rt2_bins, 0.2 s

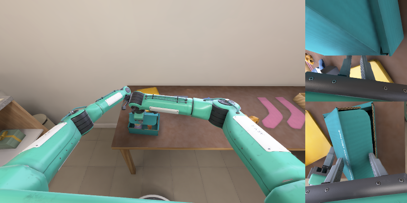R 592 101 151, 27 -1 -96, -96 4 -27, 58. L 719 110 53, -16 -63 -76, 53 59 -61, 20. Base. Head 3 44. Camera 138 6 743, 71 4 -70, 6 -100 0

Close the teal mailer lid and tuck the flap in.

0 131 128 115 127 136 128 120 128 128 128 128 128 128 208 128 128 128 128 128
